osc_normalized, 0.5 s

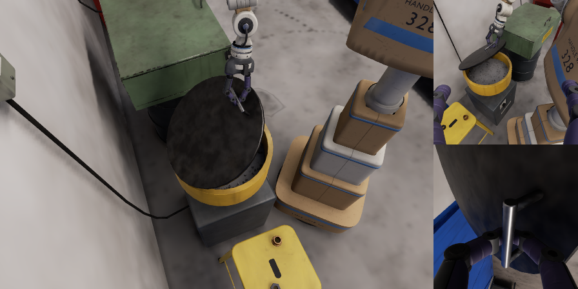R 323 -466 1099, 42 8 -90, -68 68 -25, 0, tips 0 -4 145, 0 4 145. L 300 67 1455, -13 -85 -52, -99 13 4, 126, tips 0 75 146, 0 -74 147. Camera 835 -267 1797, -43 -24 -87, -41 91 -5

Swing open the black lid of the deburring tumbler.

[0.332, -0.331, 0.414, 0.095, -0.070, 0.040, 1.00, 0.000, 0.000, 0.000, 0.000, 0.002, 0.009, 0.002, -0.001, -0.001, 0.000, 0.000, 0.000, -1.00, 0.000, 0.000, 0.000, 0.000, 0.000, 0.000]
